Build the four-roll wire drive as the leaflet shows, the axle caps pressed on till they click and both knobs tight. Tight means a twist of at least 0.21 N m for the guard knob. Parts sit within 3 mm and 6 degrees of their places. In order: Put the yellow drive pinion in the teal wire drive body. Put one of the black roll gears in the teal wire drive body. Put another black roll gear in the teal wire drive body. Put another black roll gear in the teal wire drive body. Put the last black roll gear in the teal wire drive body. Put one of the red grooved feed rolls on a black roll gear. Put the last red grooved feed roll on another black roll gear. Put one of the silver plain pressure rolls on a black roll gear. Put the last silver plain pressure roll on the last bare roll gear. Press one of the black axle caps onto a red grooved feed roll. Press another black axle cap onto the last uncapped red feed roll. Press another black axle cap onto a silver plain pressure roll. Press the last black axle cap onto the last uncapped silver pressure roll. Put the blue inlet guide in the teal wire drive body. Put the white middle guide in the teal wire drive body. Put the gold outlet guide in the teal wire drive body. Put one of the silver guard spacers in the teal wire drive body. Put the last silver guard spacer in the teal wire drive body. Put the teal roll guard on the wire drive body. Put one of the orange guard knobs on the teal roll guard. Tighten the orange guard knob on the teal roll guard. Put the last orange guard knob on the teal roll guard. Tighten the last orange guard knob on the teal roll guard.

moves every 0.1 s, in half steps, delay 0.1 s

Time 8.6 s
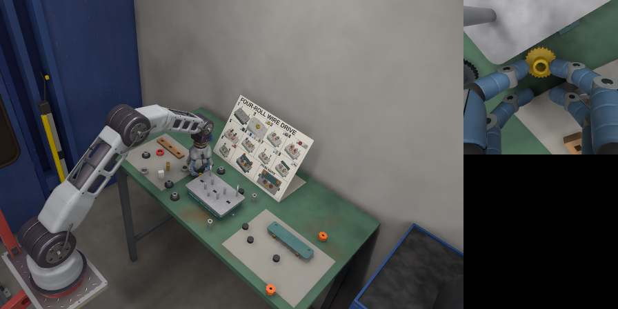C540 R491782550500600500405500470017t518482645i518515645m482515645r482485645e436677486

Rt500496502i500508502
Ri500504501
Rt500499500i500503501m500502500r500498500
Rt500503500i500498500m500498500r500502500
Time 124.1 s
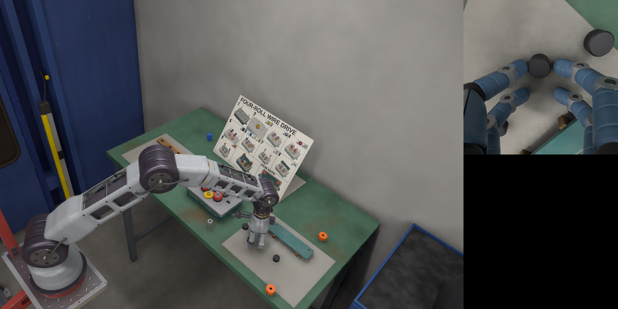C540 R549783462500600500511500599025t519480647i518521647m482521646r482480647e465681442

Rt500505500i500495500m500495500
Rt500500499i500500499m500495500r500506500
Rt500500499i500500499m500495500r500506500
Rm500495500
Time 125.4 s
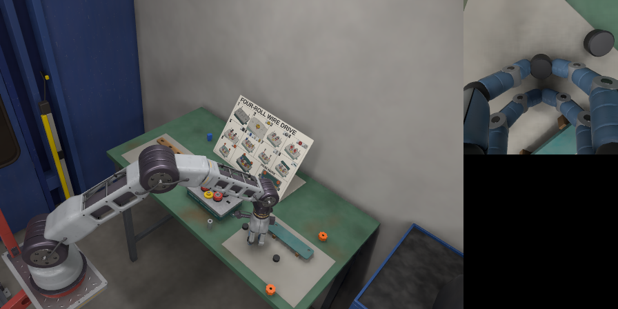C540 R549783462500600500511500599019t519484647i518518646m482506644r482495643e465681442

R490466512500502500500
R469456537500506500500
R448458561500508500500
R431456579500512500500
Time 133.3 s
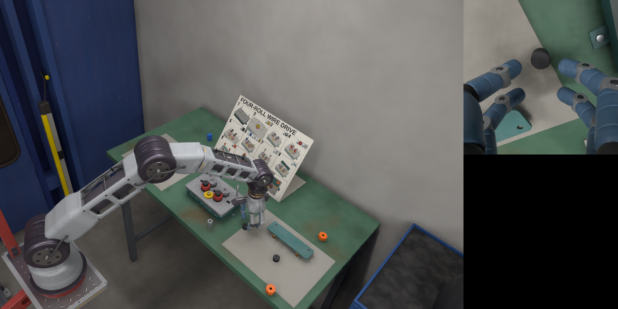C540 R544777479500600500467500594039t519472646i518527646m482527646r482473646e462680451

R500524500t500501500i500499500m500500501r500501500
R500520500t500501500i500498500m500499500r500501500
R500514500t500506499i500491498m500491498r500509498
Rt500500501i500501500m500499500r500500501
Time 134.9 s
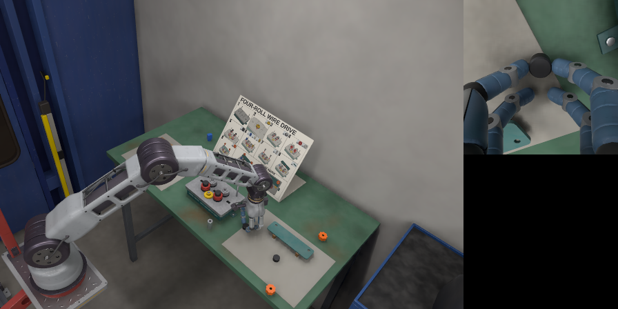C540 R545783479500600500467500594024t518480647i518520647m482515647r482485647e463682451

Rt500504499i500495499m500497499r500503499
Rt500510497i500487496m500490495r500510495
Rt500515494i500479492m500483491r500517491
Rt500515494i500478491m500483491r500517491
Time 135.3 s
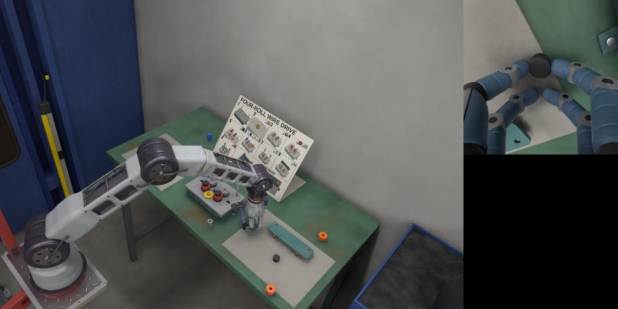C540 R545783479500600500467500594020t518482646i518518646m482507644r482493644e463682451

Rt500515494i500478491m500487494r500513494
hold
hold
R500480500
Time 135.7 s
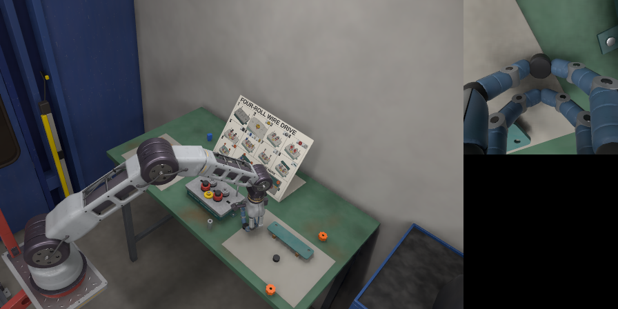C540 R545783479500600500467500594019t518483646i518518646m482505643r482494643e463682451

R499458502
R497426505
R491408511500498500500
R478396526500496500500
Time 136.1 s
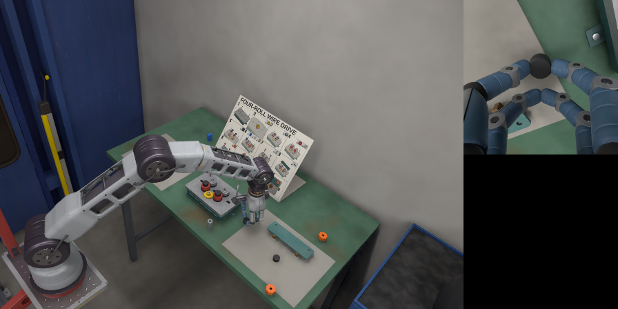C540 R544772480500600500467500594019t518483646i518518646m482505643r482494643e461679451

R467398543500494500500
R450416565499492502500
R437440581499490502500
R427470593499488502500
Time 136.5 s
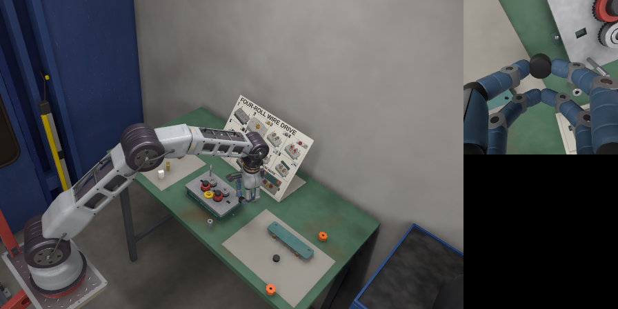C540 R536753490500600500463500593019t518483646i518518646m482505643r482494643e453671453

R423490595500486500500
R424508598502486501500
R426514595502488501500
R431524586500490500500
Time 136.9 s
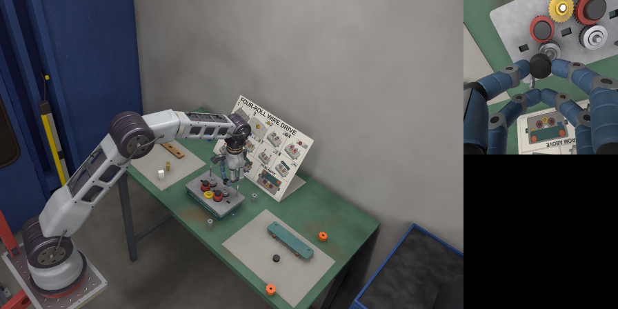C540 R521752510500600500454500589019t518483646i518518646m482505643r482494643e444667461

R439528575500492500500
R458532554502494501500
R475532531
R490528512
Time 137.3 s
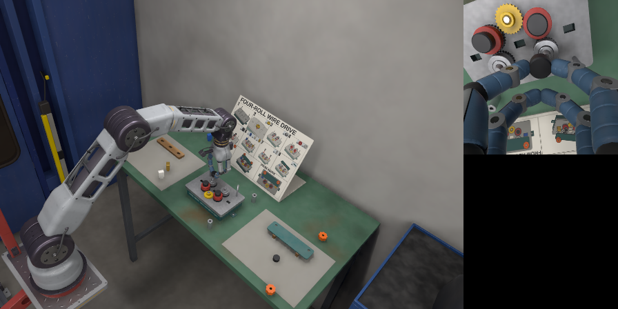C540 R511757524500600500449500586019t518483646i518518646m482505643r482494643e440667468

R497520505
R500510500
hold
hold
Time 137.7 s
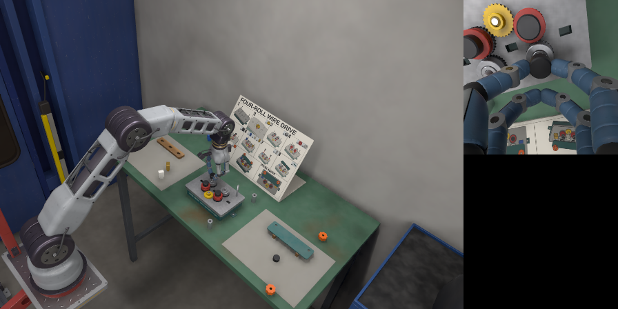C540 R510761525500600500449500586019t518483646i518518646m482505643r482494643e440668469

hold
R500502500t500523489i500468483m500477486r500523486
R502504501t500530484i500458474m500468477r500532477
R502508501t500531483i500458473m500467476r500533476
R500510500i500457473
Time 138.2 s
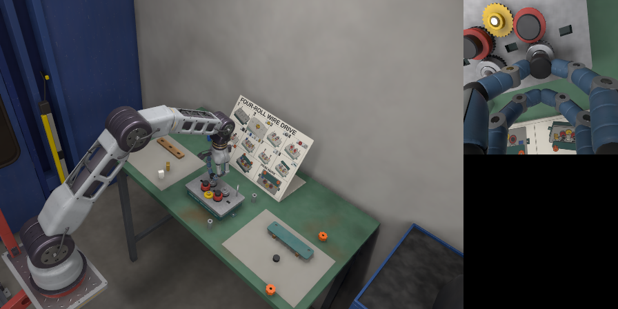C540 R510762525500600500449500586018t518484646i518517646m482505643r482495643e440668470

R498510499
R500510500
R500510500
R500512500
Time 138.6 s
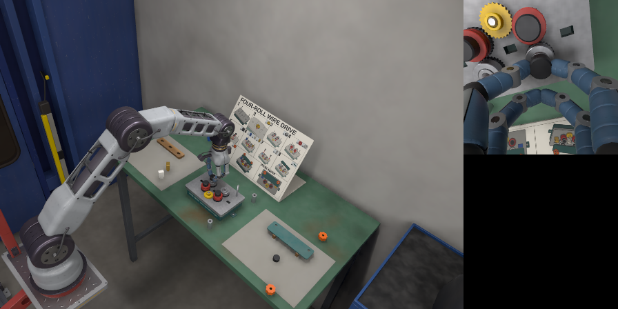C540 R510764525500600500449500586017t518484646i518517646m482505643r482495643e441669470

R500512500
R500512500
R500510500
R500514500
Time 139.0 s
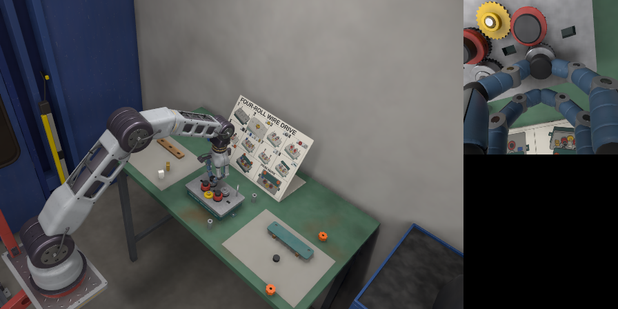C540 R510766525500600500449500586017t518484646i518517646m482505643r482495643e441669470

R500518500
R500520500
R500520500
R500500500
hold
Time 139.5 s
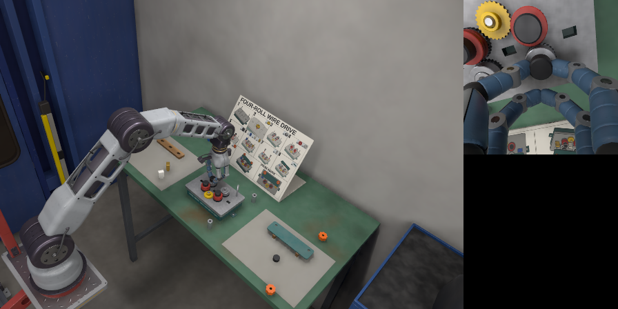C540 R510766525500600500449500586017t518484645i518517645m482505643r482495643e441670470

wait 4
Rt500526487i500462479m500472481r500529481
Rt500512495i500483493m500487493r500513493
Rt500499500i500499500m500499500r500501500
Ri500501500m500501500r500499500
hold
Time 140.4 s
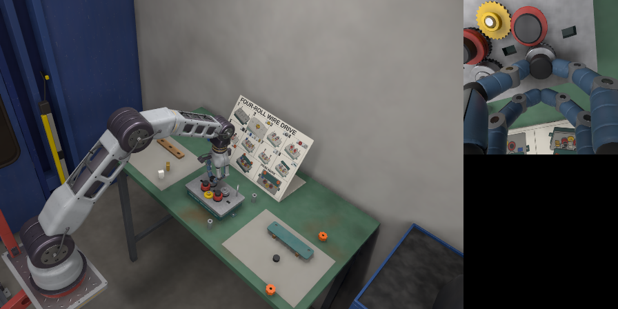C540 R510766525500600500449500586020t518482646i518519646m482506644r482494644e441670470

Rt500500499
Rt500498500i500501500m500501500r500499500
Rt500496500i500503500m500503500r500497500
Ri500504500
Rt500498500i500503500m500503500r500497500
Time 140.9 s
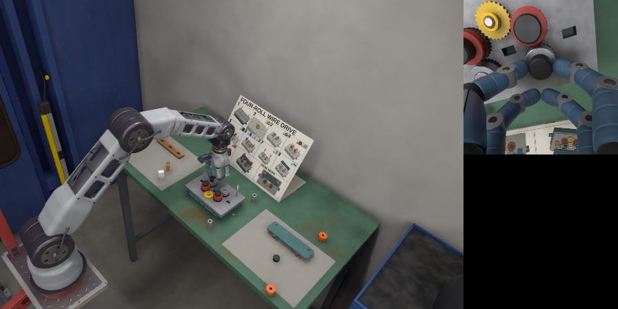C540 R510766525500600500449500586026t518479646i518521646m482508644r482491644e441670470

Ri500501500m500508501r500492501
Rt500500501i500499500m500510502r500490502
Rm500510502r500490502
R500498500m500507502
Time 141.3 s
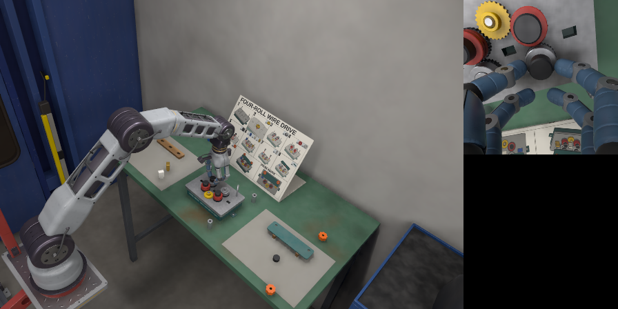C540 R510766525500600500449500586029t518478646i518523646m482516645r482483645e441670470

Rr500496501
hold
hold
hold
R501480498t500497500i500503500m500504500r500497500
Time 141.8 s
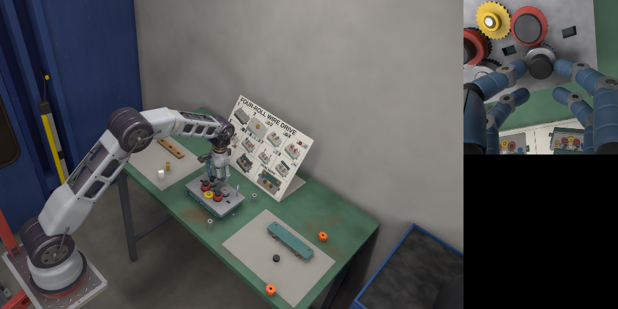C540 R510766525500600500449500586028t518478647i518522646m482521646r482478646e441670470

R504458493t500495500i500506500m500506500r500494500
R520436477t500495500
R536430456
R557442432
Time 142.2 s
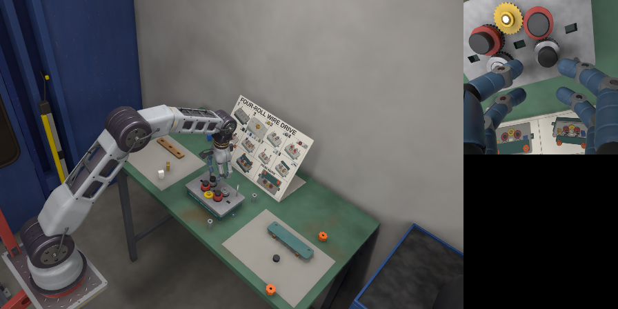C540 R513757522500600500449500586038t518473647i518527646m482527647r482473646e440668468

R570466415
R579490406
R580504404
R580518404
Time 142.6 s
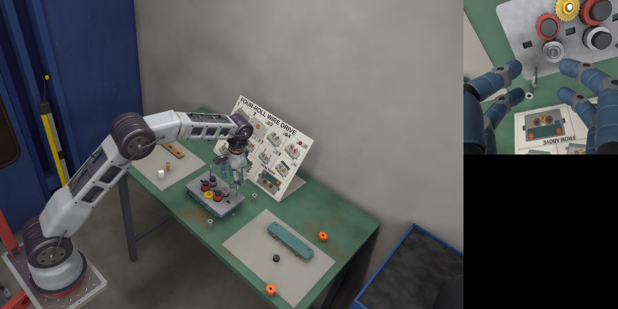C540 R526750504500600501449499586039t518473647i518528646m482527647r482472646e445667460

R578524403
R577528405
R577532405
R577534405
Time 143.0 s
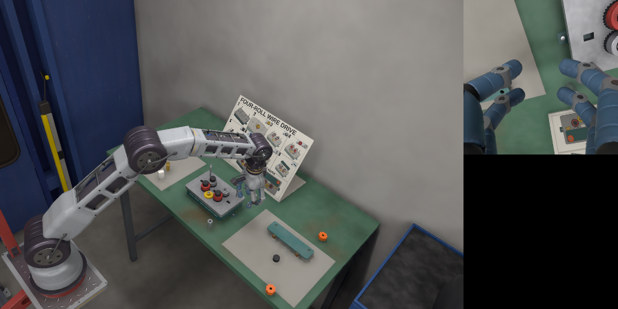C540 R542755484499600500449499586039t518473647i518528646m482527647r482472646e455672452

R578534407
R578536407
R576538406
R575542408
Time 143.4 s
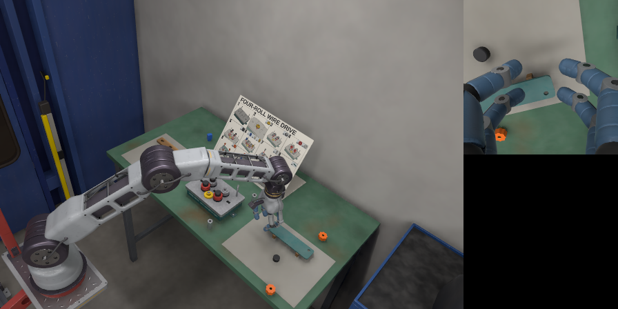C540 R558762464499600500449499586039t518473647i518528646m482527647r482472646e466683444

R570546415
R556548434
R538544453
R522536474
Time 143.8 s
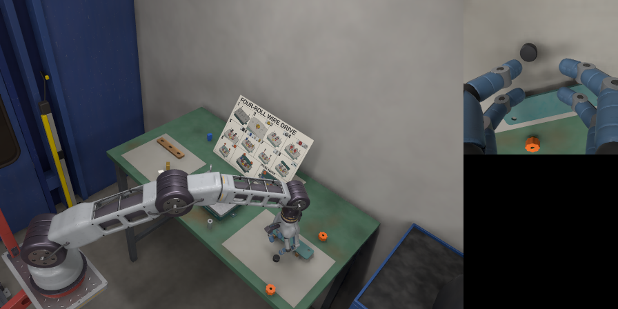C540 R570772448499600500449499586039t518473647i518528646m482527647r482472646e477698436

R512528486
R502516497
R500508500
hold
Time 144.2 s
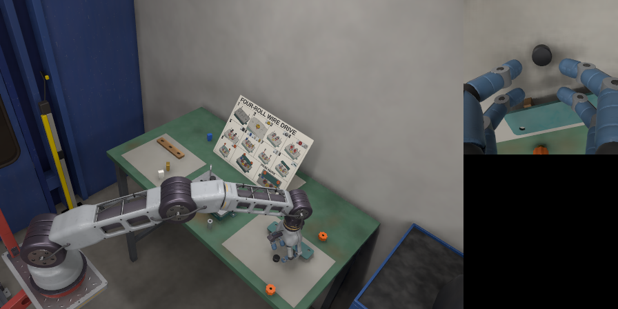C540 R572777445499600500449500586039t518473647i518528646m482527647r482472646e480704435

hold
R496508499t500502500i500499500m500498500r500501500
R493516500t500501500i500500501m500499500
R493522500t500505499i500494499m500493499r500507499
R497524501t500501500i500499500m500499500r500501500
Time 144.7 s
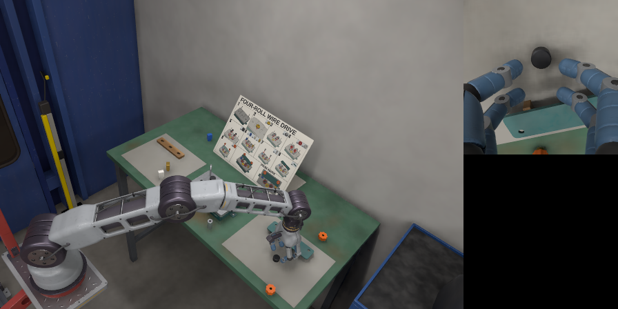C540 R572778445499600500449500586038t518474647i518528646m482526646r482473646e479702435

R498520499t500501500i500499500m500499500r500501500
R500514500i500500501r500499501
R500506500
hold
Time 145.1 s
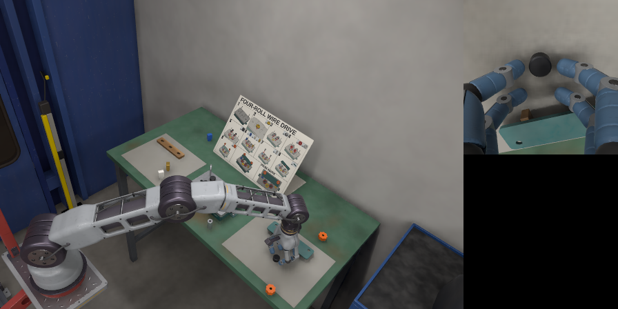C540 R571782445500600500449500586034t518475646i518526646m482524646r482475646e479703435

hold
Rt500501500i500498500m500499500r500502500
Rt500504500i500495500m500496500r500505500
Ri500494500r500505500
Rt500504500i500494500m500496500r500505500
Rt500504500i500494500m500496500r500505500
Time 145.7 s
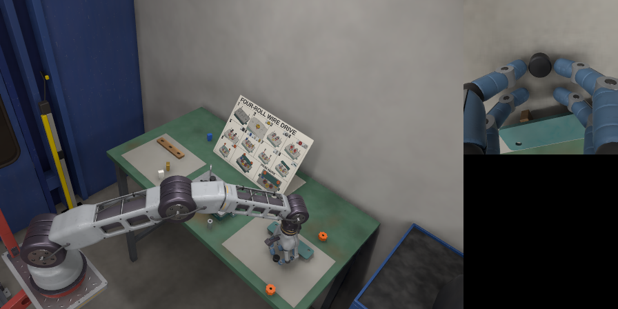C540 R571783446500600500449500586027t518479646i518521647m482522646r482479647e479703435

Rt500504500i500494500m500496500r500505500
Rt500499500i500499499m500496500r500505500
Rt500499500i500500499m500496500r500506500
Rm500496500r500506500
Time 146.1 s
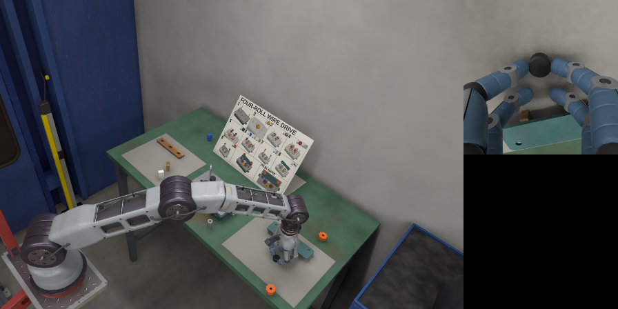C540 R571782446500600500449500586022t518480647i518518648m482517646r482484647e479703435

Rm500496501
Rm500496500
Rt500503499i500496499m500497499r500504498
Rt500509497i500488496m500490495r500511495
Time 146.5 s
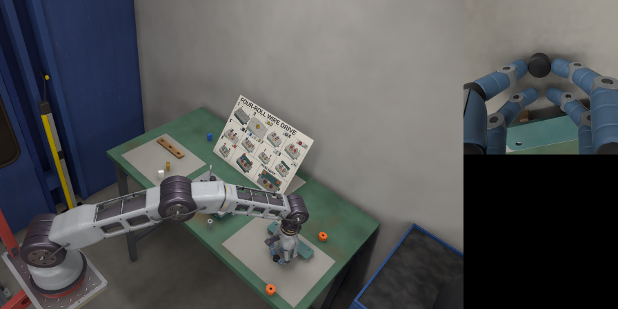C540 R571782446500600500449500586024t518479647i518519647m482513647r482489647e479703435

Rt500514495i500480492m500484492r500518491
Rt500515494i500479491m500483491r500518491
Rt500515494i500479491m500485493
Ri500479491
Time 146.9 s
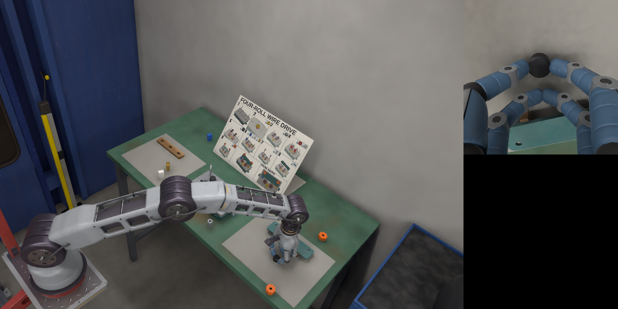C540 R571783446500600500449500586019t518481646i518517646m482507644r482496644e479703435

hold
hold
R498484503500498500500
R490466512
R469452540498494499500
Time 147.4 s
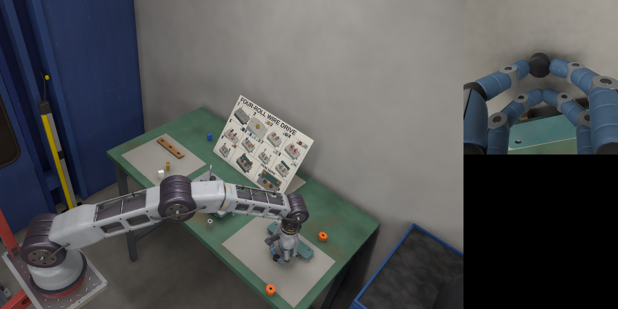C540 R571781446499600500449500586019t518482646i518517646m482507644r482496644e479702435

R450450565500488500500
R437446585500482500500
R431446591500480500500
R427446596500480500500
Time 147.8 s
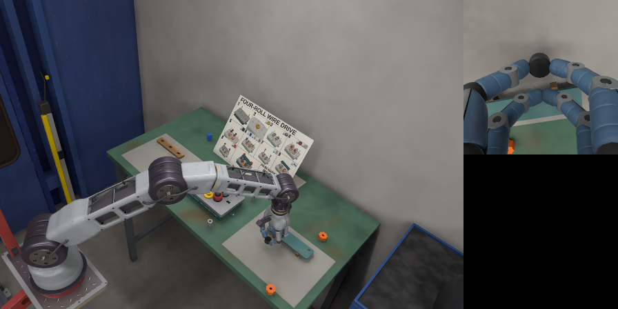C540 R561770460500600500441500581019t518482646i518517646m482507644r482496644e472690440

R429448594500478500500
R429448594499476502500
R429448594499474502500
R429450594501476503500
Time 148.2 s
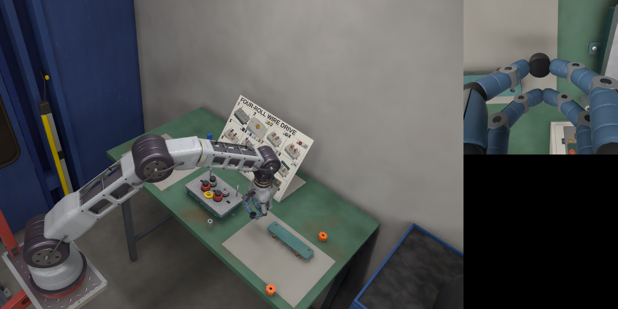C540 R546759480500600499429501570019t518482646i518517646m482507644r482496644e460677449

R427454596502476501500
R424464598500476500500
R424476598500478500500
R431504591499482502500
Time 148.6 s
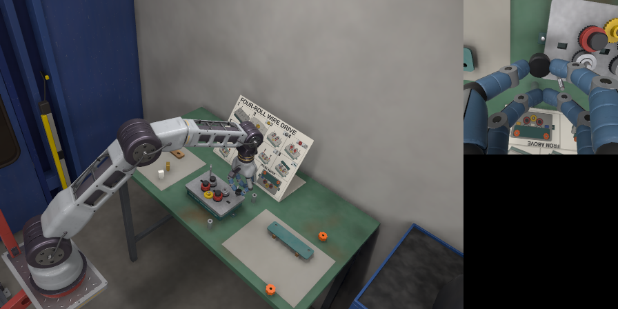C540 R531751500501600499418501557019t518482646i518517646m482507644r482496644e450670457

R442528577501486503500
R462542551502490501500
R480542523
R494536506
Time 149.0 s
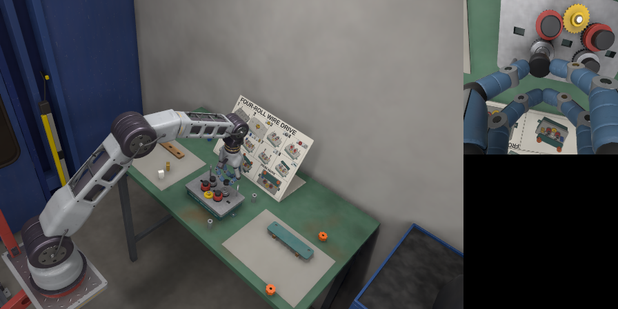C540 R521756514500600499413501549019t518482646i518517646m482507644r482496644e445669464

R499524502
R500512500
hold
hold
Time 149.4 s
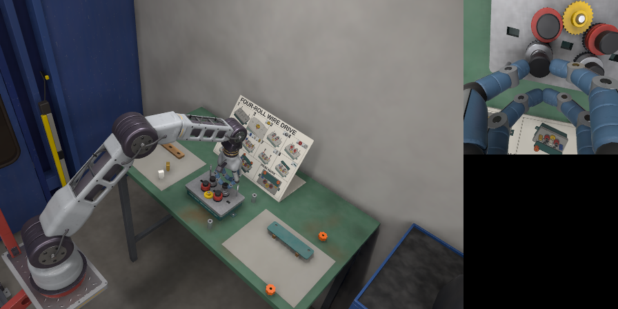C540 R521761514500600499413500549019t518482646i518517646m482507644r482496644e446670465

hold
R500502500t500522490i500468483m500475485r500525485
R500506500t500530484i500459474m500466476r500534475
R500508500t500531483i500458473m500465475r500534474
R500510500r500534474
R500510500
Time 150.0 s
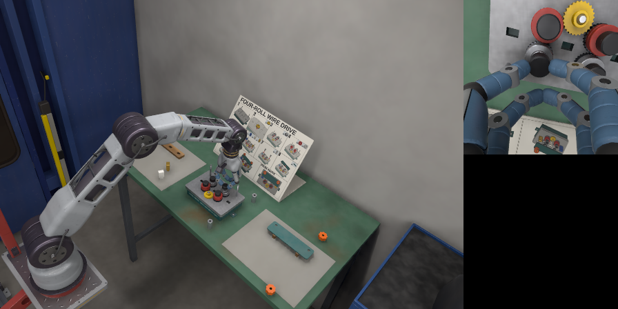C540 R521762514500600500413500549018t518482646i518516646m482507644r482498643e446670465

R502510501t500530484
R500510500
R500512500
R500510500
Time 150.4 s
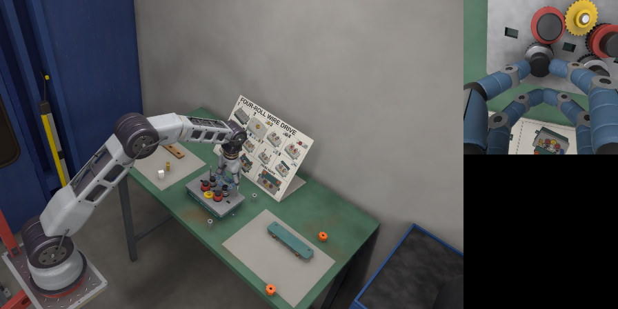C540 R521764514500600499413500549018t518483646i518516646m482507644r482498643e446671466

R500510500
R500514500
R500518500
R498520499
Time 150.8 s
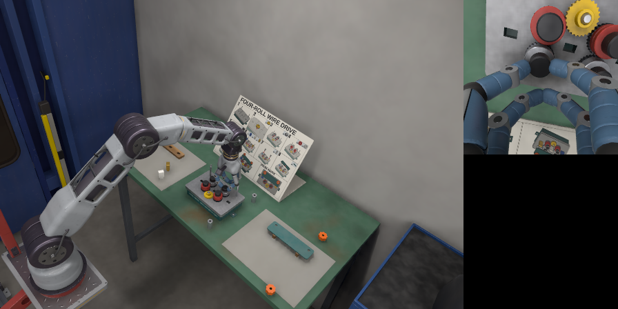C540 R521765514500600500413500549018t518483645i518516646m482507644r482498643e447671466

R498522499
R499522497
hold
R499498497
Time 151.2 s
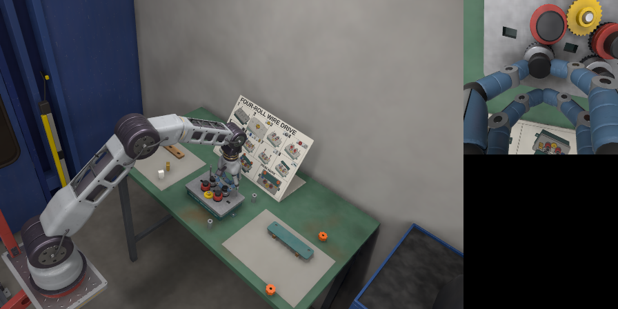C540 R521766515500600499413500549017t518483645i518516645m482507644r482498643e447672466

hold
hold
hold
hold
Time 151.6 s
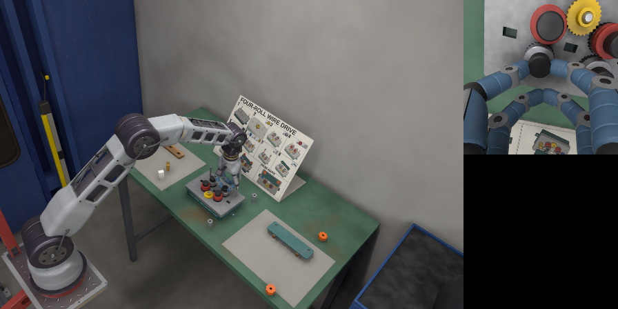C540 R521766515500600500413500549017t518483645i518516645m482507644r482498643e447672466

hold
Rt500518492i500475488m500479488r500520487
Rt500502499i500497499m500498499r500502499
R498500496t500499500i500500501m500501500r500499500
Ri500499500
Rt500499500i500499500
Ri500500499m500500499r500500499
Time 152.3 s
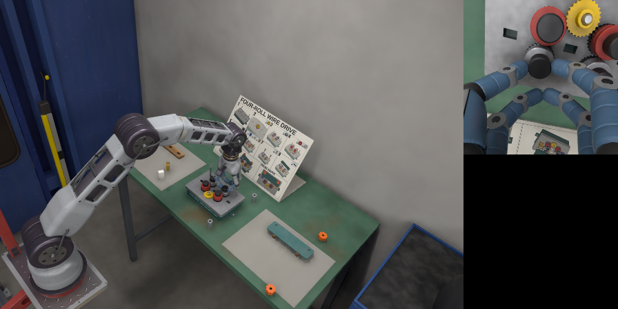C540 R521765514500600500413500549022t518480646i518519646m482509644r482495644e447671466

R500502500t500497500i500503499m500503500r500497500
Rt500497500
hold
Rm500505501r500495501
Ri500500501m500508502r500490502
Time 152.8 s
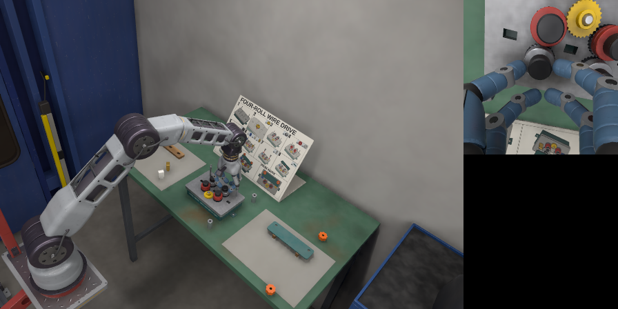C540 R521766514500600500413500549028t518477646i518521645m482512644r482493644e447671466

Rt500501501i500500501m500508502r500487502
R500498500m500506502
Rm500504501
Rr500497501
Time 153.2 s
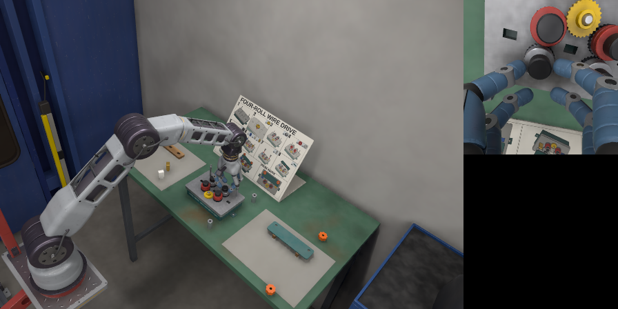C540 R521766514500600500413500549028t518477647i518521646m482519646r482481646e447671466

hold
R500498500
Ri500501500
hold
